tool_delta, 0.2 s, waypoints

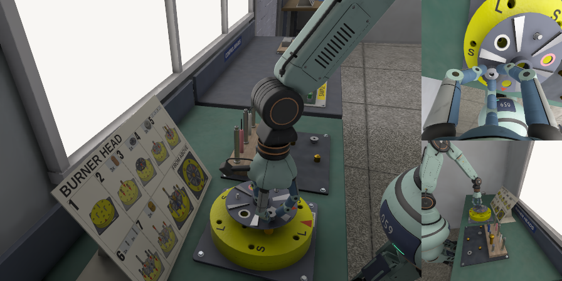R 101 483 508, 0 100 0, 50 0 87, 22, tips 0 -19 146, 16 9 146, -17 10 146. Base. Camera 1448, -3 51 86, 100 5 0

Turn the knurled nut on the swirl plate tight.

R500501499500500554485t500511495i487493493m510490494
